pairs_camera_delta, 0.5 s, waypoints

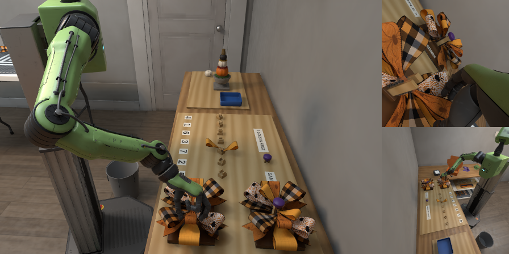R 1 270 814, 3 99 11, 100 -2 -8, 46, tips 14 16 124, 23 77 126, 6 78 125, -10 40 65. Base. Camera 1593, 0 -84 -54

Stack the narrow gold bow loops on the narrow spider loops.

position x=+0 y=-38 z=-25 rotation rx=-0.1 ry=+0.0 rz=-0.1 grip=+1 thumb thumb_x=+0 thumb_y=-1 thumb_z=+0 index index_x=+0 index_y=+1 index_z=+0 middle middle_x=+0 middle_y=+1 middle_z=+0 ring ring_x=+0 ring_y=+0 ring_z=+1
